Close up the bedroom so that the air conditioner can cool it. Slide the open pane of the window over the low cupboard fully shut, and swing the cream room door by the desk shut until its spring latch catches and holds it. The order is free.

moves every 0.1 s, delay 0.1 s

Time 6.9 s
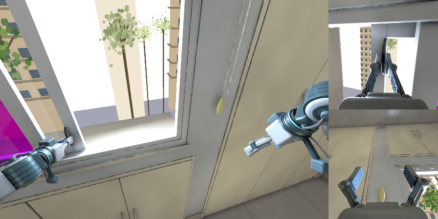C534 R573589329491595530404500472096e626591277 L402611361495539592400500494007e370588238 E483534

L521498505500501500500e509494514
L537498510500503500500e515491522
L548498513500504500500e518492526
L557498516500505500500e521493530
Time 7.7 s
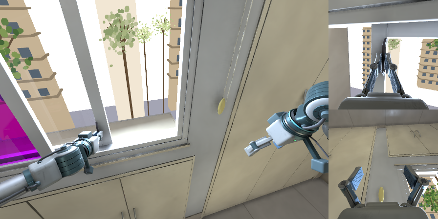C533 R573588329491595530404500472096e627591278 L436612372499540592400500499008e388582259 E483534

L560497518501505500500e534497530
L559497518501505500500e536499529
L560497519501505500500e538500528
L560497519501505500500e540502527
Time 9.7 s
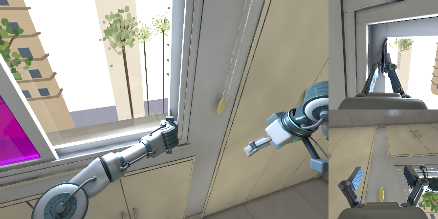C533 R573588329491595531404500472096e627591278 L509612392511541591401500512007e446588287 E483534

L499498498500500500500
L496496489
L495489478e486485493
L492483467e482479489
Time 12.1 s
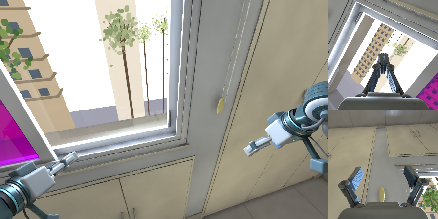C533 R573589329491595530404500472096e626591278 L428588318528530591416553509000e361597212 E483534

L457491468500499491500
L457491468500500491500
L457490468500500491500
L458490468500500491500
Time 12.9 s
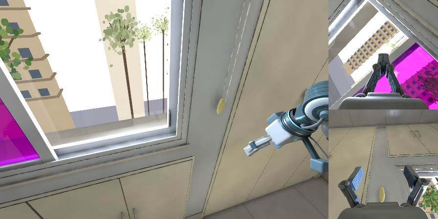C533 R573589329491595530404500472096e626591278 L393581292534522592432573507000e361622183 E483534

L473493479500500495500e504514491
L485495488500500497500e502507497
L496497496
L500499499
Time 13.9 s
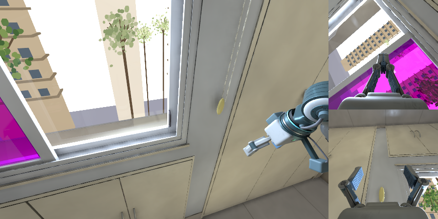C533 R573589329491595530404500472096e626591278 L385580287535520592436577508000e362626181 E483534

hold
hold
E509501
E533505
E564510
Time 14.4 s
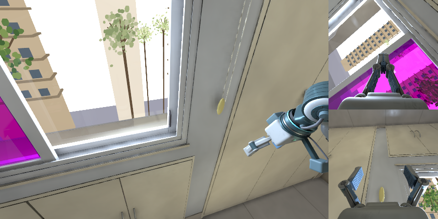C534 R575589328491595531404500474096e627591276 L386580290536520591436577509000e361626183 E485534

E588514
E593514
E576512
E546507
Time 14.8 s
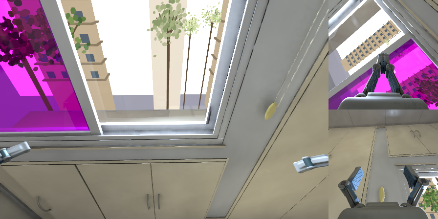C537 R605587296502595532400500508096e637590229 L415578325565520573443577530000e355624234 E505537

hold
hold
hold
hold
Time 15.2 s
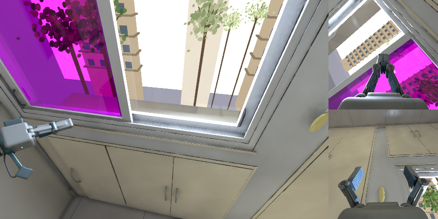C538 R613587284506595531402500519096e636589214 L427578334573520565447577536000e357624250 E511538

hold
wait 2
B499501503
B499502508
B498503513
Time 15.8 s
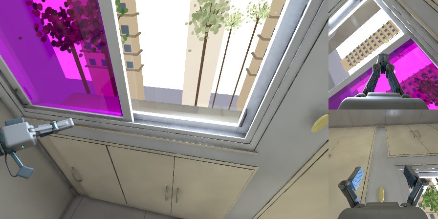C538 R613587284506595531402500519096e636589214 L427578334573520565447577536000e356624250 E511538

B497504518
B495506522
B495507526
B494508531
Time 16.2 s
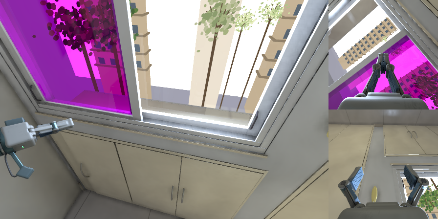C538 R613587284506595531402500519096e636589214 L427578334573520565447577536000e356624250 E511538

B493509536
B492510540
B492511544
B491512548
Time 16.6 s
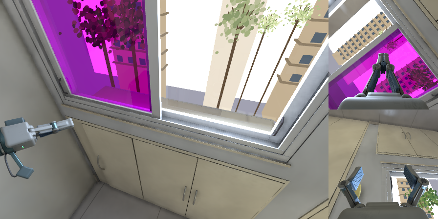C538 R613587284506595531402500519096e636589214 L427578334573520565447577536000e356624250 E511538

B490513552
B489513556
B488514560
B487516563
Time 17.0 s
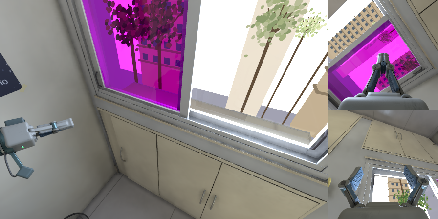C538 R613587284506595531402500519096e637589211 L427578334573520565447577536000e358624254 E511538

B487517566
B486517569
B485517572
B485518574
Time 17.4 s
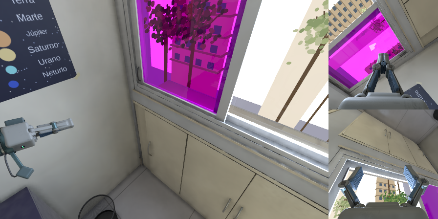C538 R613587284506595531402500519096e636589214 L427578333573520565447577536000e357624250 E511538

B485518577
B484519579
B484520581
B483520583
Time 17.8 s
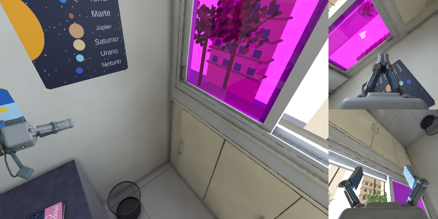C538 R613587284506595531402500519096e636589214 L427578334573520565447577536000e356624250 E511538

B483520584
B483520585
B483521586
B482521586
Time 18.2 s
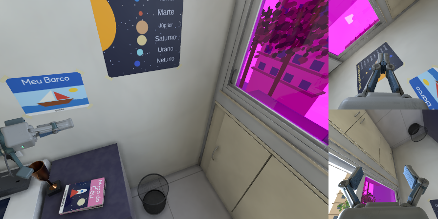C538 R613587284506595531402500519096e636589214 L427578333573520565447577536000e357624250 E511538

B482521587
B482521587
B482521587
B482521586
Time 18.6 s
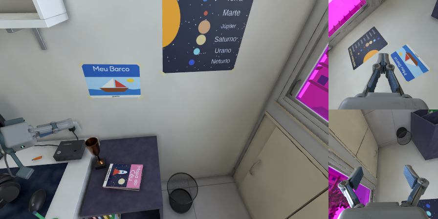C538 R613587284506595531402500519096e638589210 L427578333573520565447577536000e360624255 E511538

B483521587
B483520586
B483520584
B483520582
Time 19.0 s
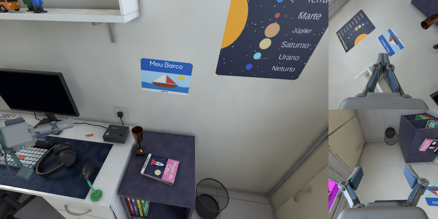C538 R613587284506595531402500519096e637589214 L427578333573520565447577536000e357624250 E511538

B484519580
B484519579
B484519577
B485518574
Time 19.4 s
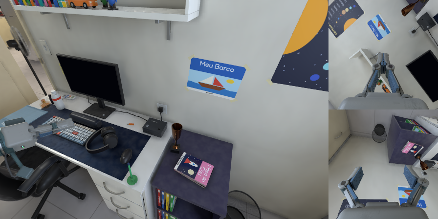C538 R613587284506595531402500519096e638589210 L427578333573520565447577536000e359624254 E511538

B486517572
B486517569
B487516566
B488515562
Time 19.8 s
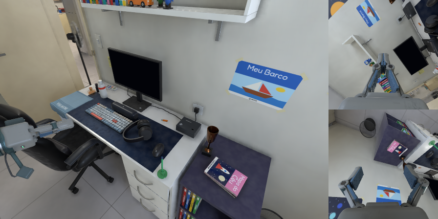C538 R613587284506595531402500519096e637589214 L427578334573520565447577536000e357624250 E511538

B488514559
B489514556
B490513552
B491512547
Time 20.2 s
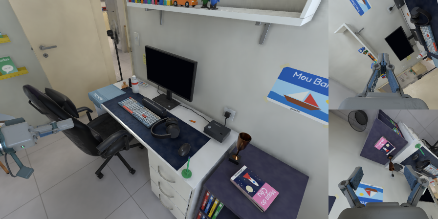C538 R613587284506595531402500519096e637589214 L427578334573520565447577536000e357624250 E511538

B491511544
B492510540
B493509536
B494507531
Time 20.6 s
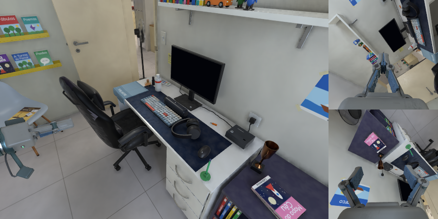C538 R613587284506595531402500519096e637589214 L427578334573520565447577536000e357624250 E511538

B495506526
B496505521
B497505517
B498503513
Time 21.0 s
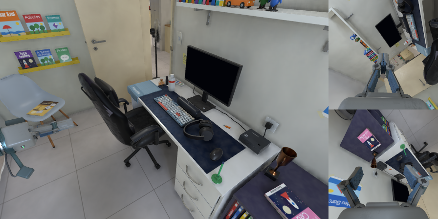C538 R613587284506595531402500519096e637589213 L427578334573520565447577536000e357624251 E511538

B499502508
hold
hold
hold
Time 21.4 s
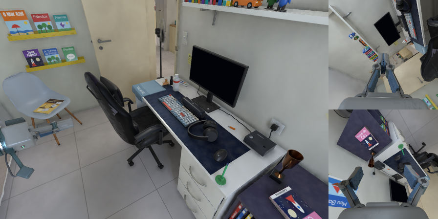C538 R613587284506595531402500519096e637589214 L427578334573520565447577536000e357624250 E511538

R501497498 L501496498
R500492498e500493500 L500491497e499489495
R500485498e500486499 L500484497e498478491
R500478497e499480499 L500478497e498471491
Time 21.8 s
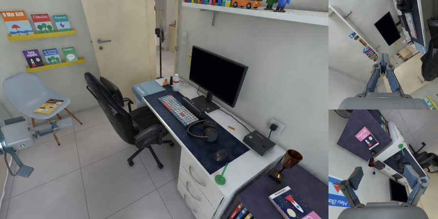C538 R613587285506595531402500519096e636589215 L427577335573520565447577536000e357622250 E511538

R500473497e498478501 L500473497e499470495
R500474499e498478502 L500474499e500473498
R500479500e500481501 L501479499e500477498
R501480499e500481500 L500479499501500500500e499476497
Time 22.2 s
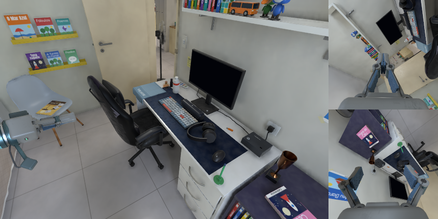C538 R614585290506595531402500519096e637589220 L428576339573519565447577536000e357620253 E511538

R501478498e500480500 L500477499e499475497
R500477498e499478500 L500477499e500474498
R500480499e500480500 L501479499e500476497
R500480500e500480500 L500480499e500476497
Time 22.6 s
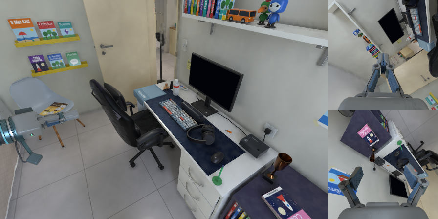C538 R614585293506595531402500519096e637588223 L429576343574519565448577537000e358617254 E511538

R500478500e500479501 L500478499e500475498
R500476499e499478501 L500476499e500473498
R501480499e500480500 L501479499500500501500e500475498
R501484499e501482499 L501484499e499476495
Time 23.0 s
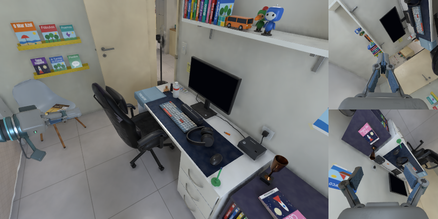C538 R615585296506595531402500519096e637588226 L429576345573519565447577537000e358616255 E511538

R500488499e501486498 L501487499e499478492
Le500486495
hold
hold
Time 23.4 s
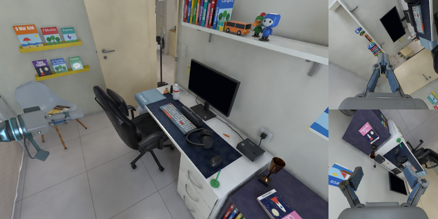C538 R615588297506595531402500519096e638589226 L430578346573520565447576537000e358614254 E511538

hold
hold
hold
B501502500
B502505500
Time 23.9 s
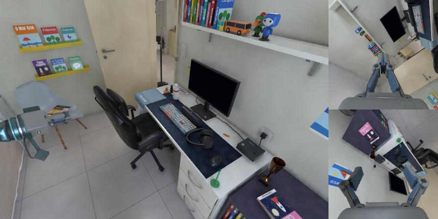C538 R615587297506595531402500519096e638589226 L429578346573520565447576537000e358614254 E511538

B504508500
B507510499
B509514499
B510517498
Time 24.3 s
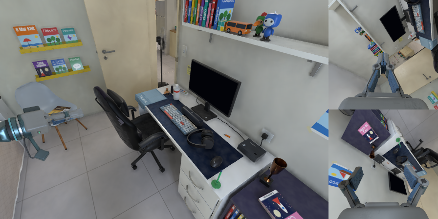C538 R615587297506595531402499519096e636589227 L429578346573520565447576537000e356614254 E511538

B511520498
R497497499 B513523498
B516526498
B518528497
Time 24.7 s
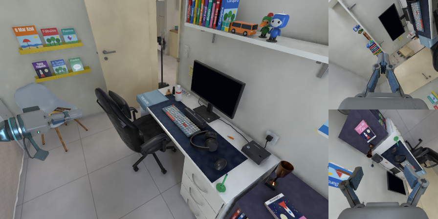C538 R614587297506595531402500519096e635589228 L429578346573520565447576537000e355614256 E511538

B519531497
B520534497
B522537497
B523539496
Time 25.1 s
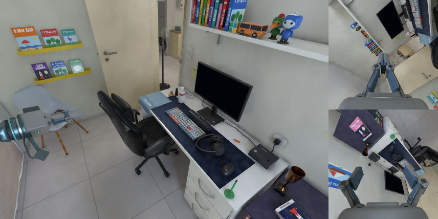C538 R615587297506595531402500519096e637589227 L429578346573520565447576537000e357614254 E511538

B525542496
B527545496
B528547496
B529548496
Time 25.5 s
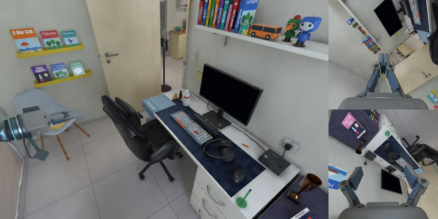C538 R615587297506595531402500519096e634589228 L429578346573520565447576537000e354614256 E511538

B530551495
B531553495
B533555495
B534556495
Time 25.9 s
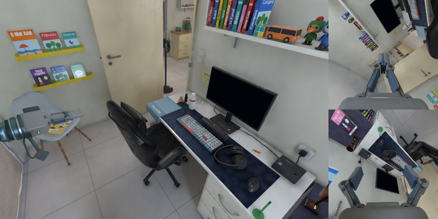C538 R615587297506595531402500519096e637589227 L429578346573520565447576537000e357614254 E511538

B535558495
B535559494
B536560494
B537561494
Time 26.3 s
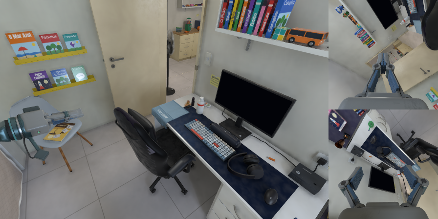C538 R615587297506595531402500519096e634589228 L429578346573520565447576537000e354614257 E511538

B538562494
B538564494
B538564495
B539565495
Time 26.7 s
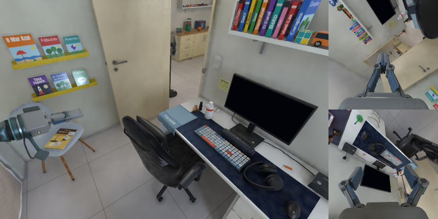C538 R615587297506595531402500519096e634589228 L429578346573520565447576537000e354614257 E511538

B540565494
B539566494
B539566494
B540566494
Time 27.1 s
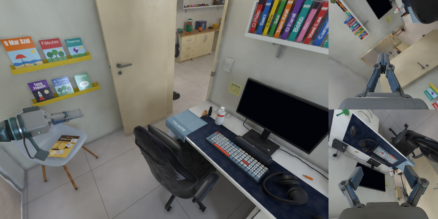C538 R615587297506595531402500519096e634589228 L429578346573520565447576537000e354614257 E511538

B540565494
B539565494
B539565494
B538563494
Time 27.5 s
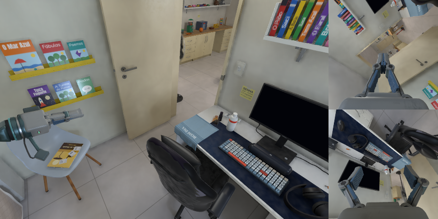C538 R615587297506595531402500519096e635589228 L429578346573520565447576537000e355614257 E511538

B538563494
B537563494
B537562494
B536560494
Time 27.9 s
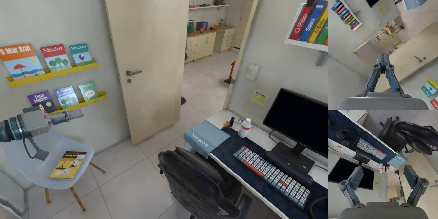C538 R615587297506595531402500519096e635589228 L429578346573520565447576537000e355614257 E511538

B536559495
B534557495
B533556495
B532554495
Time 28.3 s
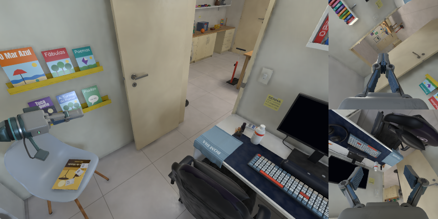C538 R615587297506595531402500519096e636589228 L430578346573520565447577537000e356614256 E511538

B532552495
B531550495
B529548496
B527546496
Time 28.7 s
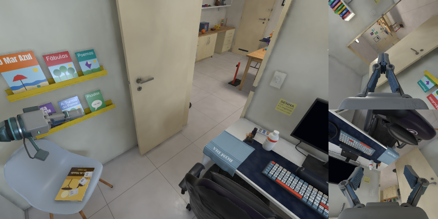C538 R615587297506595531402500519096e636589227 L430578346573520565447577537000e356614256 E511538

B526544496
B525542496
B523539496
B522536497
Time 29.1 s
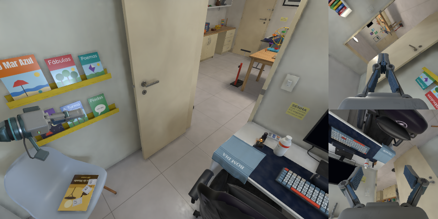C538 R615587296506595531402500519096e639589226 L430578346573520565447577537000e359614253 E511538

B520533497
B518531497
B517528497
B515525498
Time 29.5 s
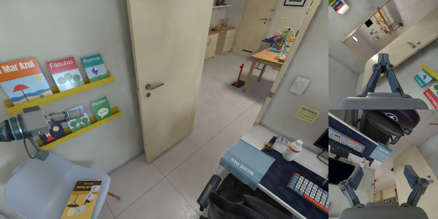C538 R616587296506595531402500519096e638589226 L430578346573520565447577537000e358614255 E511538

B513522498
B511519498
B510516499
B508513499
